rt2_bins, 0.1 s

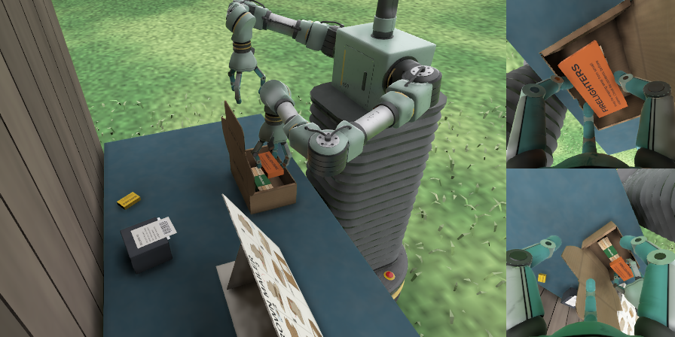R 427 -181 288, 0 0 -100, -34 94 0, 97, tips 0 -56 146, 49 28 146, -49 28 146. L 420 37 133, 6 3 -100, 100 -1 6, 61, tips 0 46 146, 28 -21 145, -28 -21 145. Base. Camera 823 930 853, -28 -74 -61, -93 37 -3

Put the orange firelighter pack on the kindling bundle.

0 128 128 128 128 128 128 80 128 128 128 128 128 128 128 128 128 129 124 127 128 128 126 173 128 128 128 128 128 128 128 128 128 128 128 128
